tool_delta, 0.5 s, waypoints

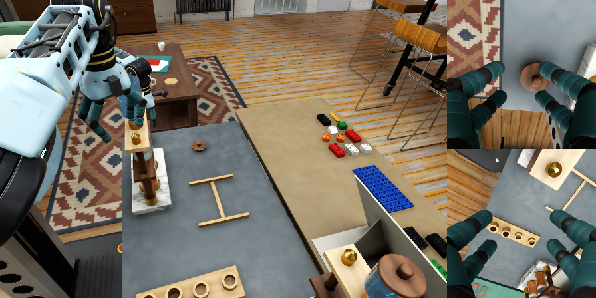R -213 345 459, 1 100 1, 71 -1 71, 58, tips 19 -37 131, 19 37 131, -19 37 131, -19 -37 131. L -286 647 886, 0 100 0, 35 1 -94, 33, tips 18 25 131, 19 -25 131, -19 -25 131, -19 24 131. Base. Camera 731, 1 67 75, 100 -2 0

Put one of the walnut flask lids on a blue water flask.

R488491515501500500501t500499500i500500500m500501500r500500500 L449523525499500512500t500500500i500500500m500500500r500500500 B500500500
